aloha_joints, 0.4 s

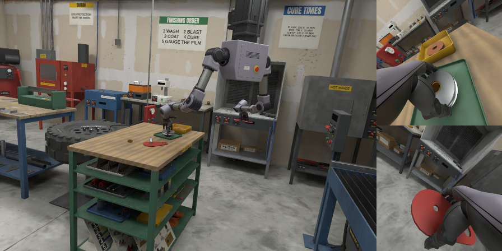R joints -6 14 88 -23 -61 65, 423 -448 105, 3 -5 -100, 59 -80 6, 96, tips 15 -5 124, 27 116 118, 5 104 126, -16 103 123, -40 103 102. L joints -4 20 85 47 -57 -47, 407 343 37, -5 -1 -100, -81 59 4, 93, tips 15 -6 124, 27 -114 119, 5 -113 121, -16 -109 120, -40 -103 102. Torso joints 700. Base. Camera -1366 1192 536, 85 -49 -21, -48 -87 9
[-0.066, 0.352, 1.476, 0.826, -0.986, -0.827, 0.97, 0.015, -0.006, 0.124, 0.027, -0.114, 0.119, 0.005, -0.113, 0.121, -0.016, -0.109, 0.120, -0.040, -0.103, 0.102, -0.101, 0.238, 1.538, -0.397, -1.065, 1.138, 1.00, 0.015, -0.005, 0.124, 0.027, 0.116, 0.118, 0.005, 0.104, 0.126, -0.016, 0.103, 0.123, -0.040, 0.103, 0.102, 0.700, 0.000, 0.000, 0.000]

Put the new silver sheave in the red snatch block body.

[-0.081, 0.370, 1.543, 0.815, -1.020, -0.779, 0.81, 0.017, -0.044, 0.118, 0.026, -0.096, 0.124, 0.005, -0.099, 0.124, -0.016, -0.104, 0.122, -0.040, -0.102, 0.103, -0.097, 0.236, 1.541, -0.399, -1.070, 1.135, 0.88, 0.013, 0.019, 0.125, 0.029, 0.100, 0.124, 0.005, 0.086, 0.126, -0.018, 0.096, 0.124, -0.040, 0.102, 0.103, 0.701, 0.000, 0.000, 0.000]
